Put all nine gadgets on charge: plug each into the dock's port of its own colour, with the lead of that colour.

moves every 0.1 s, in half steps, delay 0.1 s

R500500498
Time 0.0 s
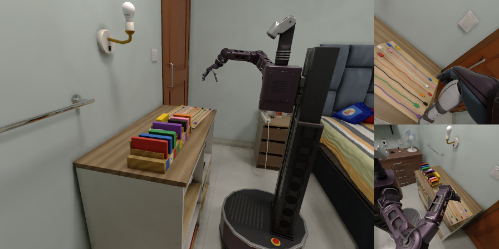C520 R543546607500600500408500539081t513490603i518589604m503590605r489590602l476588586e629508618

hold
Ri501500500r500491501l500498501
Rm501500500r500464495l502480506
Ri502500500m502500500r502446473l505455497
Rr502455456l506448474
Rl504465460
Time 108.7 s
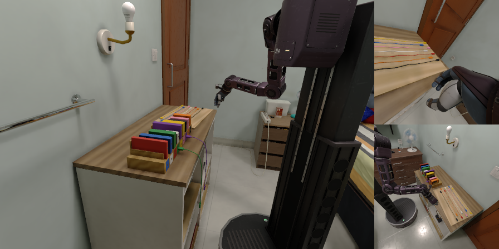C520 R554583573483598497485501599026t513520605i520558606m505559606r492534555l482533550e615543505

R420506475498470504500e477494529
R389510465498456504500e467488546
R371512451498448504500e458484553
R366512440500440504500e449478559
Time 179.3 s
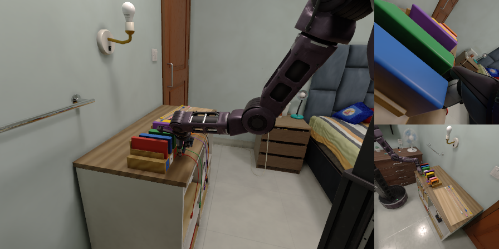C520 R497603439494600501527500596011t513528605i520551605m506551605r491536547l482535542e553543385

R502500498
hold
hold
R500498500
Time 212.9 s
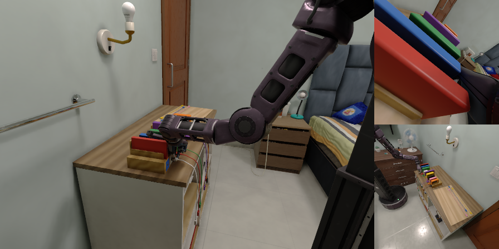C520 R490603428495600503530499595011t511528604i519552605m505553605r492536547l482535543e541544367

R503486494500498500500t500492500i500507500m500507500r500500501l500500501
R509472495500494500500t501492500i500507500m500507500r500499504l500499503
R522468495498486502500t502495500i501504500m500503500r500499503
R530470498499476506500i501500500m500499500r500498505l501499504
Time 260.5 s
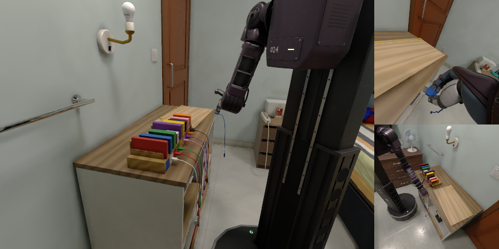C520 R549586537470595503512500599010t513527605i521550606m506551606r491536547l482535543e549548451

B522566524
B521567525
B521566525
B521564523
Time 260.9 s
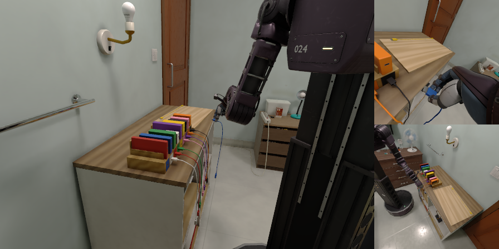C520 R542586503470595501504500600010t513527605i521550606m506551606r491536547l482535543e548548417

B521562522
B519558521
B517553520
B516549518
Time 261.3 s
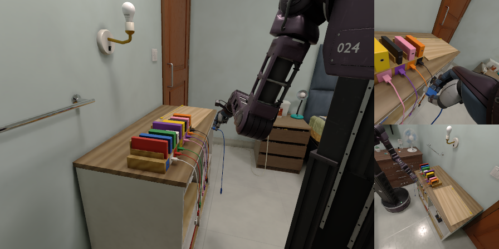C520 R537586467470595499497500600010t513527605i521550606m506551606r491536547l482535543e550548378

B514542515
B512535513
B509528510
B507520508
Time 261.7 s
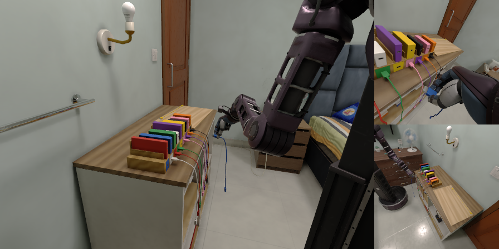C520 R536586449469595498493500600010t513527605i521550606m506551606r491536547l482535543e552548363

B504512505
hold
hold
hold
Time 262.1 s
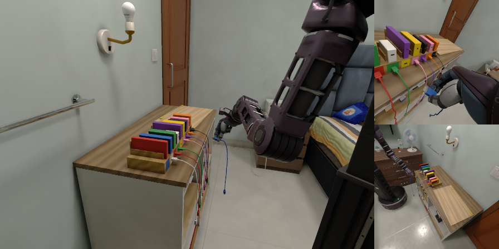C520 R536586444470595497492500600010t513527605i521550606m506551606r491536547l482535543e553548356

hold
hold
Rt505523491
hold
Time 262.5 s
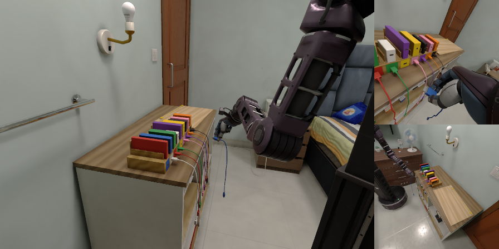C520 R536586444470595497492500600010t513527605i521550606m506551606r491536547l482535543e553548356

hold
hold
hold
hold
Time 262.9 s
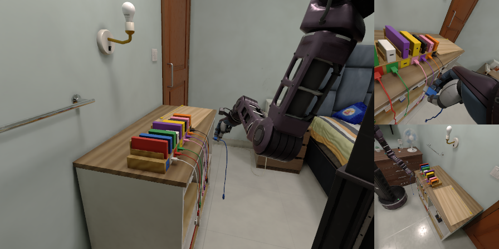C520 R536586445470595497492500600011t514527605i521550606m506551605r491536547l482535543e553548356

hold
hold
hold
hold
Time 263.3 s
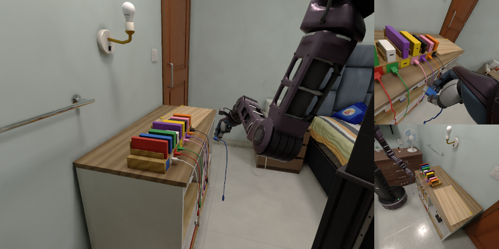C520 R536586444470595497492500600011t514527605i521550606m506551605r491536547l482535543e553548356

hold
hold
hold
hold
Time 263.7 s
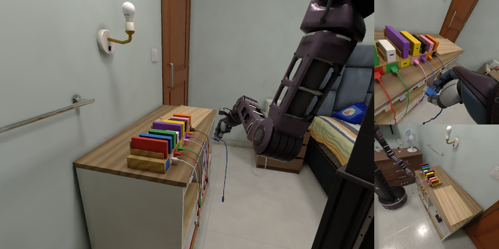C520 R536586444470595497492500600011t514527605i521550606m506551605r491536547l482535543e553548356

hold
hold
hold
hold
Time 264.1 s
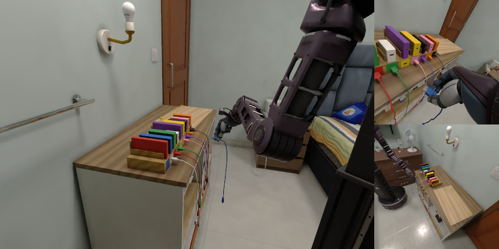C520 R536586444470595497492500600011t514527605i521550606m506551605r491536547l482535543e553548356

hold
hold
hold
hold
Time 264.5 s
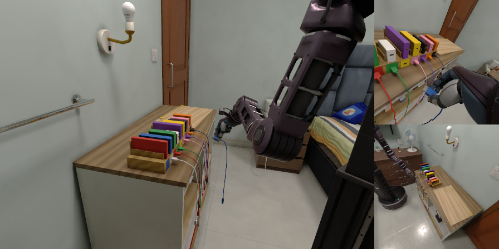C520 R536586444470595497492500600011t514527605i521550606m506551605r491536547l482535543e553548356

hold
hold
Rt503523491i497487495m498491496
hold
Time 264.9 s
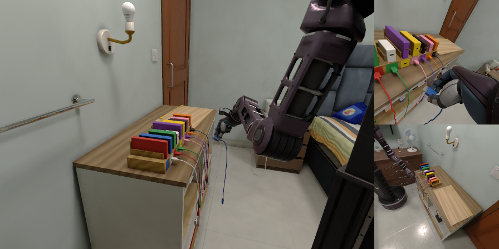C520 R536586444470595497492500600011t514527605i521550606m506551605r491536547l482535543e553548356

hold
hold
hold
hold
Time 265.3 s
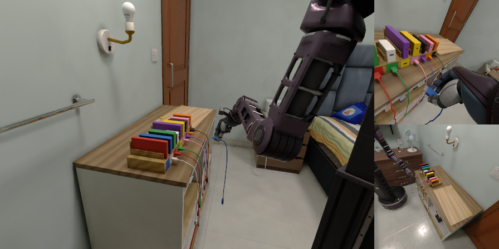C520 R536586444470595497492500600011t514527605i520550606m505551605r491536547l482535543e553548356

hold
hold
Rt502523491m500492497
hold
